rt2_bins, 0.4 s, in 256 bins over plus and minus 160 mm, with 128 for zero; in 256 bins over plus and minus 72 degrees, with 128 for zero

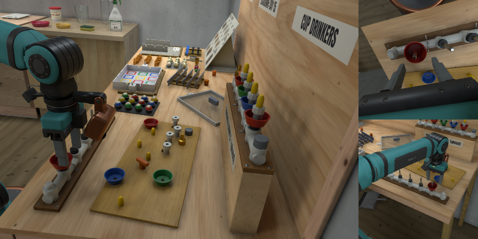R 460 -108 98, 0 0 -100, 1 100 0, 62. Camera 729 -625 496, -3 88 -48, 100 6 6

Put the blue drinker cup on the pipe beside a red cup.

0 184 138 109 128 128 128 100
